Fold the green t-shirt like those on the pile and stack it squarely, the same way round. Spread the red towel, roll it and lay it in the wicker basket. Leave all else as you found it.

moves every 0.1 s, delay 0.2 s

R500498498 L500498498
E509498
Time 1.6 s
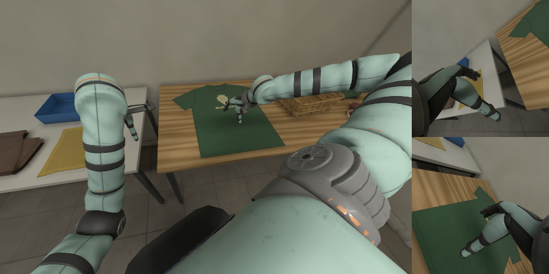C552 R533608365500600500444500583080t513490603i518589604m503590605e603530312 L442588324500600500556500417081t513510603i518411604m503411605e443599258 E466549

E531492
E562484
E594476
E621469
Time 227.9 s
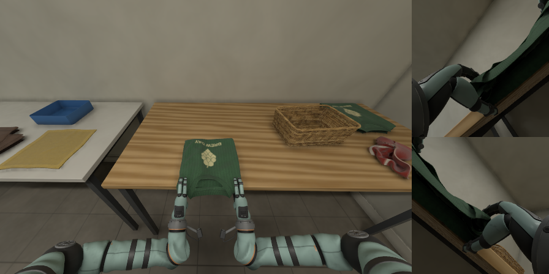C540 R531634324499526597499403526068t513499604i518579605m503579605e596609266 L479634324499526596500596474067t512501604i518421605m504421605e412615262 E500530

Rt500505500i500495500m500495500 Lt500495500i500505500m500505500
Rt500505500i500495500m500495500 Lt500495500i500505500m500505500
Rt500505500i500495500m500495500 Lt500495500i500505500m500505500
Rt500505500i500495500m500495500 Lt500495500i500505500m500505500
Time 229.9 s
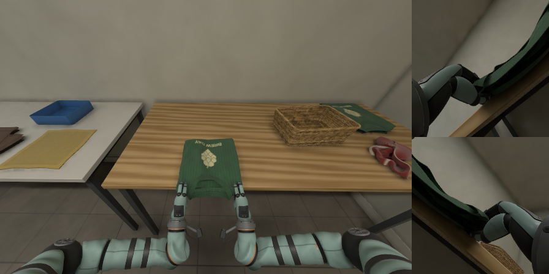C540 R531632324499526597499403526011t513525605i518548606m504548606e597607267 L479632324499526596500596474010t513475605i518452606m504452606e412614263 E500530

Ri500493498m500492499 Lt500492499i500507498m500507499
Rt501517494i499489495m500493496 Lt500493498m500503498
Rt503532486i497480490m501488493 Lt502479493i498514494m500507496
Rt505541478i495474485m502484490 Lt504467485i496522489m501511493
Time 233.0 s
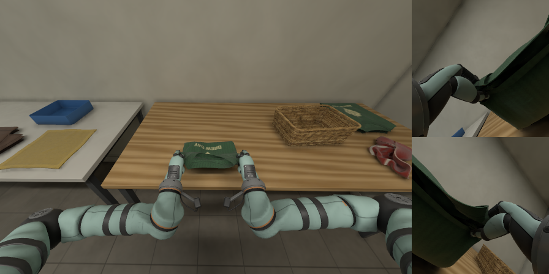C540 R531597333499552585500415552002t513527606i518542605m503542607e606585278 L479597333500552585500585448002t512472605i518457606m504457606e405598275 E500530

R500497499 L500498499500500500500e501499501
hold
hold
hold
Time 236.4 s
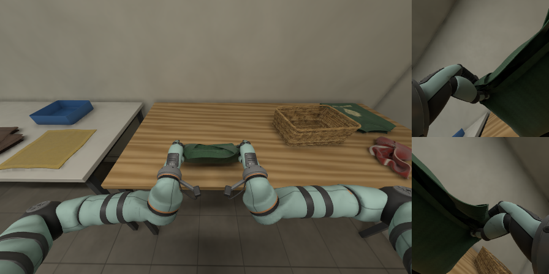C540 R531589338499556583500417556002t513527606i518541605m503542607e606579281 L479589337500556583500583444002t512472605i518458606m504458606e405594279 E500530

R500472510497500500500 L499472509497500500500
R500472509497500500500e499479506 L499471509497500500500e504484511
R500472508497500500500 L500472509498500500500e504483511
R500471508497500500500 L500472508498500500500e505484510
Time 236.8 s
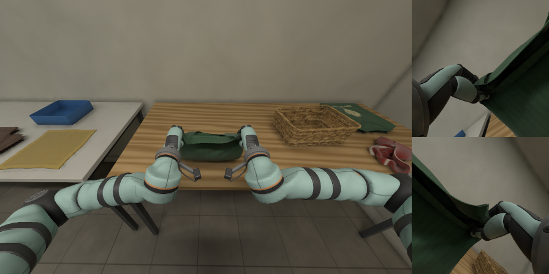C540 R531578343499560580500420560002t513527606i518541605m503542607e606571283 L479577342499560580501580440002t512472605i518458606m504458606e407588283 E500530

R499472508 L500472507497500500500e505484510
R500472507498500500500 L500472507e505484509
R500471506 L500472507e505485508
R500471506501500500500 L499471506e504484507
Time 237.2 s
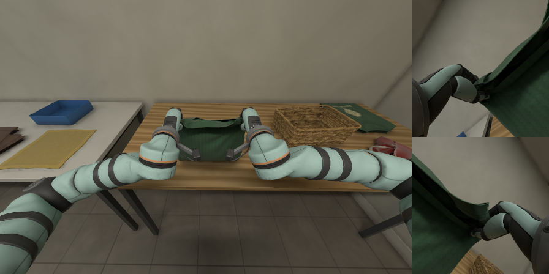C540 R531566347499563577500423563002t513527606i518541605m503542607e605562286 L479566346499564577501577436002t512472605i518458606m504458606e410581288 E500530

R500472506 L499471505e504484507
R499472506 L500472505501500500500e504484507
R499471505501500500500 L500472505e504483506
R500471505 L499472505501500500500e504483505
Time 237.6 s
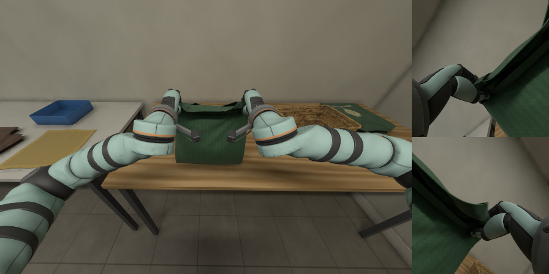C540 R531554350499564577500423564002t513527606i518541605m503542607e604554287 L479554350499564577501577436002t512472605i518458606m504458606e412574291 E500530

R500471504 L500471505502500500500e504483505
R500472504501499500500 L500471504e505483505
R500472504502499500500 L499471504e505483505
R500472504 L499472504501500500500e505483504
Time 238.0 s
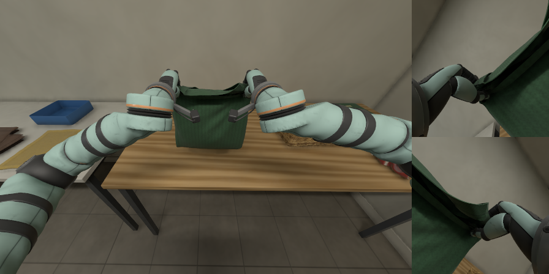C540 R531542353499564577500423564002t513527606i518541605m503542607e603548287 L479542353499563578501578437002t512472605i518458606m504458606e414567294 E500530

R500474503 L500475503e504485503
R499477502501500500500 L500477501501500499500e504487502
R499484500 L500483500
R500489499 L500490500501500500500
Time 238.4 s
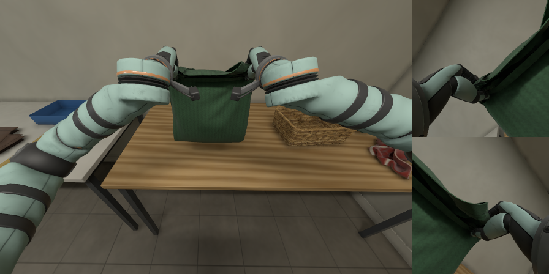C540 R531531355499563578499422563002t513527606i518541605m503542607e601542287 L479530355499562578501578438002t512472605i518458606m504458606e416559296 E500530

L500495499
hold
R499498499 L499498499
hold
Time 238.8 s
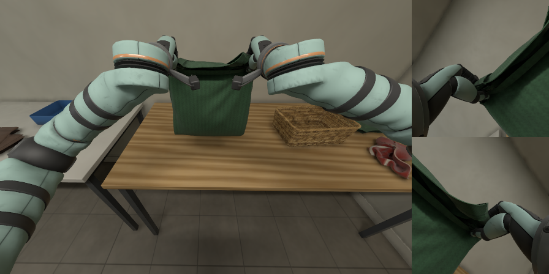C540 R531526356499562578499422562002t513527606i518541605m503542607e601540288 L479526356499562579501579438002t512472605i518458606m504458606e417557296 E500530

hold
hold
hold
hold
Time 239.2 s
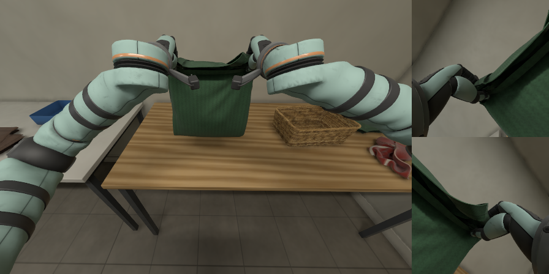C540 R531526356499562578499422562002t513527606i518541605m503542607e601540288 L479526356499562579501579438002t512472605i518458606m504458606e417557296 E500530

hold
hold
hold
hold
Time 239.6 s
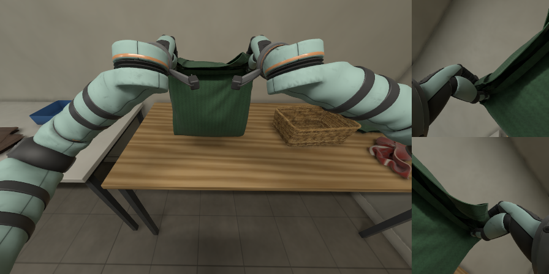C540 R531526356499562578499422562002t513527606i518541605m503542607e601540288 L479526356499562579501579438002t512472605i518458606m504458606e417557296 E500530

hold
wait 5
B500499500
B500495500
B500489500
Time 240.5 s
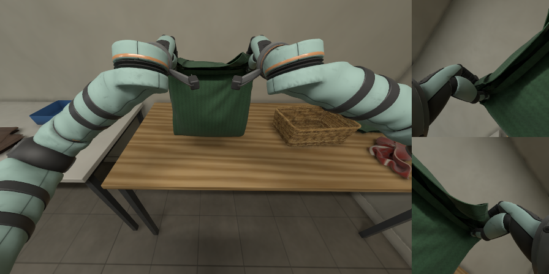C540 R531526356499562578499422562002t513527606i518541605m503542607e601540288 L479526356499562579501579438002t512472605i518458606m504458606e417557296 E500530

B500482500
B500475500
L505498498 B501469500
B501462500
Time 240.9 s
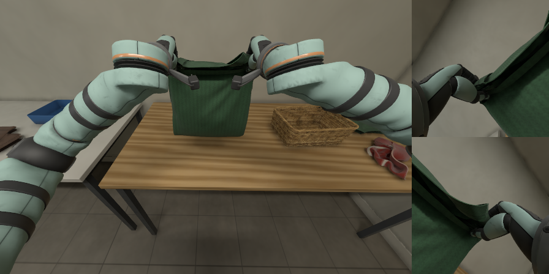C540 R531526356499562578499422562002t513527606i518541605m503542607e602540288 L479526356499562579501579438002t512472605i518458606m504458606e418557296 E500530

B501456500
B501451500
B501447500
B500442500
